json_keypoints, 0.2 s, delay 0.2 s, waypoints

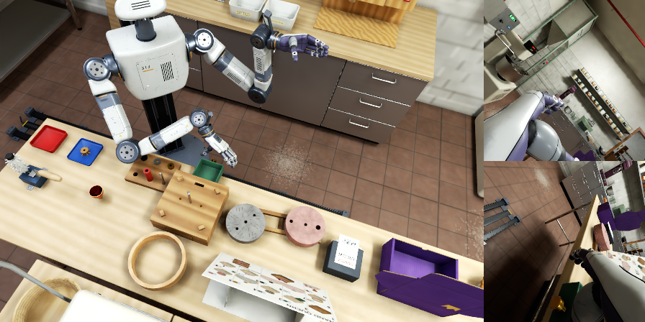R 487 108 881, 29 -28 -91, 69 72 0, 96, tips 16 -29 113, 21 122 113, 4 123 114, -12 123 111, -28 115 94. L 501 467 1368, 99 -10 10, -9 -99 -12, 96, tips 15 12 123, 21 -106 124, 4 -106 125, -13 -107 122, -28 -104 102. Base. Camera 1201 -189 2134, -45 27 -85, 45 89 4
{"right": {"points": [451.2, 141.3, 991.1, 446.3, 65.9, 881.3, 526.9, 149.4, 881.7], "thumb": [16.3, -29.4, 112.8], "index": [21.4, 122.4, 112.8], "middle": [4.2, 122.9, 114.5], "ring": [-12.1, 122.7, 111.4], "little": [-27.7, 115.4, 93.9]}, "left": {"points": [382.1, 478.9, 1356.1, 495.8, 409.6, 1361.1, 506.0, 524.3, 1374.7], "thumb": [15.0, 12.0, 123.1], "index": [21.1, -105.7, 124.2], "middle": [4.0, -106.2, 125.3], "ring": [-12.6, -106.9, 121.5], "little": [-28.2, -104.4, 102.2]}, "base": [0.0, 0.0, 0.000]}

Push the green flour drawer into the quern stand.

{"right": {"points": [472.3, 135.1, 976.2, 496.7, 47.3, 878.8, 563.4, 142.3, 879.2], "thumb": [15.7, -29.2, 112.8], "index": [21.5, 121.8, 113.2], "middle": [4.3, 123.0, 114.4], "ring": [-12.1, 123.0, 111.2], "little": [-28.7, 118.4, 90.9]}, "left": {"points": [382.5, 478.7, 1355.9, 496.1, 409.3, 1360.8, 506.4, 524.0, 1374.5]}, "base": [-0.2, 0.0, 0.000]}
